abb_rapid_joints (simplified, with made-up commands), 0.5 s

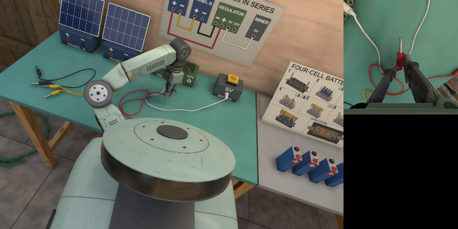R joints -53 118 69 97 58 105 6, 666 -31 1057, -1 0 -100, -86 -51 1, 16. Torso joints 595. Base. Camera -64 53 1761, 64 -12 -76, 7 -98 21
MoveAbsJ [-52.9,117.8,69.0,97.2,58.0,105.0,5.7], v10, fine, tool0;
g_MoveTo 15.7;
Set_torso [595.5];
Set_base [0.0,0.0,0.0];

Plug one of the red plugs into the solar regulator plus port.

MoveAbsJ [-45.4,117.3,78.8,78.6,64.4,104.9,-15.9], v300, fine, tool0;
g_MoveTo 0.0;
Set_torso [594.2];
Set_base [0.1,-0.1,0.0];
